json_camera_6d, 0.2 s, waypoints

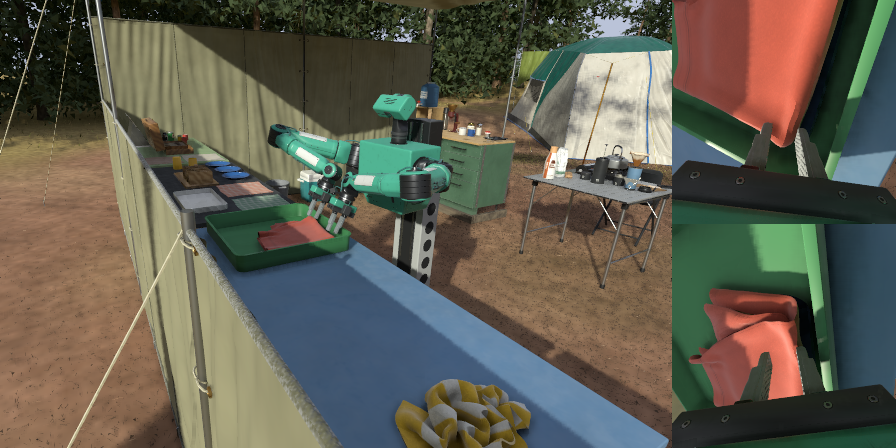R -102 -42 1827, -42 91 8, 77 30 56, 30. L -14 21 1664, -41 91 7, 78 31 55, 28. Base. Camera 670, 3 -94 -34
{"right": {"position": [-0.102, -0.042, 1.827], "rotation": [-0.483, -0.296, 0.824, 0.770, 0.305, 0.560], "gripper": 0.030}, "left": {"position": [-0.014, 0.021, 1.664], "rotation": [-0.477, -0.284, 0.832, 0.776, 0.308, 0.550], "gripper": 0.028}, "base": [0.000, 0.000, 0.000]}

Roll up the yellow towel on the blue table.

{"right": {"position": [-0.094, -0.072, 1.822], "rotation": [-0.481, -0.298, 0.825, 0.801, 0.232, 0.551], "gripper": 0.031}, "left": {"position": [-0.005, -0.009, 1.659], "rotation": [-0.475, -0.290, 0.831, 0.808, 0.231, 0.542], "gripper": 0.028}, "base": [0.000, 0.000, -0.001]}
